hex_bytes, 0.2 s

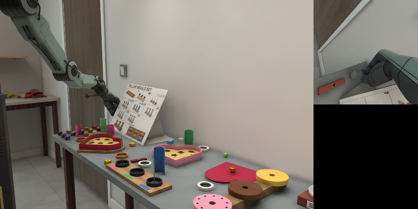R -272 394 1833, 32 94 -12, 35 0 94, 0, tips 20 45 149, 23 61 150, 8 53 85, -13 49 76. Base. Camera 1262, 0 17 98, 100 1 0

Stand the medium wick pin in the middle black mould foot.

760800650800800800FFF800800800800800800800800800800800800800800800
